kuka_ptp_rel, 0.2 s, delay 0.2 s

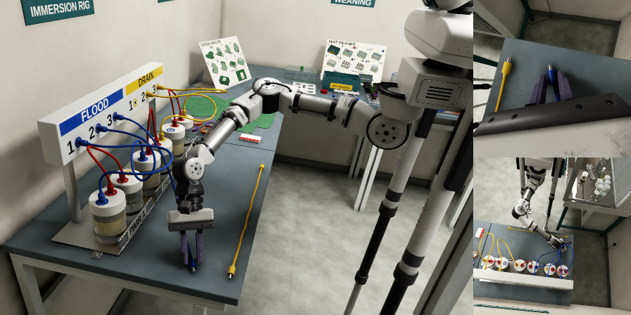R joints 17 94 -111 89 127 -48 117, 684 350 20, -25 51 -82, 90 45 1, 23. Torso joints 687. Camera 484 960 668, 16 -86 -48, -97 -22 8

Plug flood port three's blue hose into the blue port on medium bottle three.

PTP_REL {A1 0.01, A2 0.06, A3 0.06, A4 0.02, A5 0.02, A6 -0.06, A7 0.06}
GRIP(0.0)
